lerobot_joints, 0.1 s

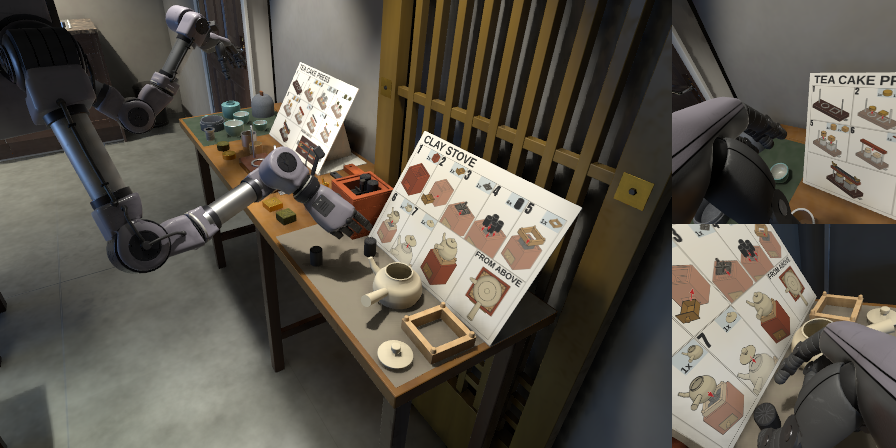R joints -3 31 105 -10 -73 122, 493 -521 102, 67 2 -74, -9 -99 -11, 28, tips 15 16 125, 23 76 126, 5 43 74, -11 40 66, -27 37 60. L joints 39 -13 100 -21 -90 35, 645 210 295, 30 -24 -92, -82 -56 -12, 96, tips 15 12 123, 26 -105 124, 5 -106 125, -16 -106 122, -40 -102 103. Torso joints 778. Base. Camera -120 -1111 646, 57 62 -54, 73 -68 0
{"right_j1.pos": -3.3, "right_j2.pos": 30.7, "right_j3.pos": 104.8, "right_j4.pos": -10.4, "right_j5.pos": -73.3, "right_j6.pos": 122.3, "right_grip.pos": 30, "right_thumb_x.pos": 14.8, "right_thumb_y.pos": 16.4, "right_thumb_z.pos": 124.6, "right_index_x.pos": 23.1, "right_index_y.pos": 76.4, "right_index_z.pos": 125.8, "right_middle_x.pos": 5.0, "right_middle_y.pos": 43.4, "right_middle_z.pos": 74.1, "right_ring_x.pos": -11.3, "right_ring_y.pos": 40.3, "right_ring_z.pos": 66.0, "right_little_x.pos": -27.0, "right_little_y.pos": 37.4, "right_little_z.pos": 59.5, "left_j1.pos": 39.3, "left_j2.pos": -13.4, "left_j3.pos": 99.5, "left_j4.pos": -21.4, "left_j5.pos": -90.5, "left_j6.pos": 34.6, "left_grip.pos": 100, "left_thumb_x.pos": 15.0, "left_thumb_y.pos": 12.0, "left_thumb_z.pos": 123.1, "left_index_x.pos": 25.9, "left_index_y.pos": -105.4, "left_index_z.pos": 124.4, "left_middle_x.pos": 5.0, "left_middle_y.pos": -106.2, "left_middle_z.pos": 125.3, "left_ring_x.pos": -16.1, "left_ring_y.pos": -106.4, "left_ring_z.pos": 121.7, "left_little_x.pos": -39.7, "left_little_y.pos": -102.0, "left_little_z.pos": 103.2, "t1.pos": 777.7, "forward.pos": 0.0, "left.pos": 0.0, "turn_left.pos": 0.0}

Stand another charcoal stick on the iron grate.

{"right_j1.pos": -6.2, "right_j2.pos": 31.3, "right_j3.pos": 103.2, "right_j4.pos": -12.0, "right_j5.pos": -70.6, "right_j6.pos": 127.2, "right_grip.pos": 30, "right_thumb_x.pos": 14.9, "right_thumb_y.pos": 15.8, "right_thumb_z.pos": 124.6, "right_index_x.pos": 22.7, "right_index_y.pos": 76.5, "right_index_z.pos": 125.8, "right_middle_x.pos": 5.0, "right_middle_y.pos": 43.6, "right_middle_z.pos": 73.7, "right_ring_x.pos": -11.6, "right_ring_y.pos": 40.8, "right_ring_z.pos": 65.6, "right_little_x.pos": -27.5, "right_little_y.pos": 38.3, "right_little_z.pos": 59.0, "left_j1.pos": 39.3, "left_j2.pos": -13.4, "left_j3.pos": 99.5, "left_j4.pos": -21.6, "left_j5.pos": -90.4, "left_j6.pos": 34.6, "left_grip.pos": 100, "left_thumb_x.pos": 15.0, "left_thumb_y.pos": 11.9, "left_thumb_z.pos": 123.1, "left_index_x.pos": 25.9, "left_index_y.pos": -105.4, "left_index_z.pos": 124.4, "left_middle_x.pos": 5.0, "left_middle_y.pos": -106.2, "left_middle_z.pos": 125.3, "left_ring_x.pos": -16.1, "left_ring_y.pos": -106.4, "left_ring_z.pos": 121.7, "left_little_x.pos": -39.7, "left_little_y.pos": -102.0, "left_little_z.pos": 103.2, "t1.pos": 777.7, "forward.pos": 0.1, "left.pos": 0.1, "turn_left.pos": 0.0}
